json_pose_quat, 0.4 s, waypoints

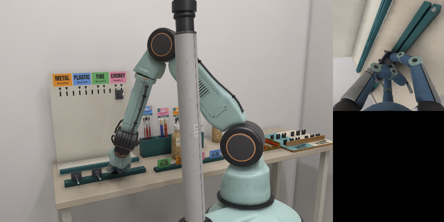R 460 252 945, 71 -4 -71, -71 5 -71, 21, tips 0 27 101, 13 5 143, -13 4 143. Base. Camera -608 554 1410, 87 -44 -20, -46 -89 -1
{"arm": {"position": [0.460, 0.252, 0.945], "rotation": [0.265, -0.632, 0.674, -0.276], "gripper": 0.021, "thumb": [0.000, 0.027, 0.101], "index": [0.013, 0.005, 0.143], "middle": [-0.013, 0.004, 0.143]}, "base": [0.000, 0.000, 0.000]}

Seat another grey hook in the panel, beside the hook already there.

{"arm": {"position": [0.464, 0.252, 0.971], "rotation": [0.266, -0.632, 0.673, -0.277], "gripper": 0.006, "thumb": [0.000, 0.028, 0.097], "index": [-0.003, 0.001, 0.135], "middle": [0.004, 0.000, 0.134]}}
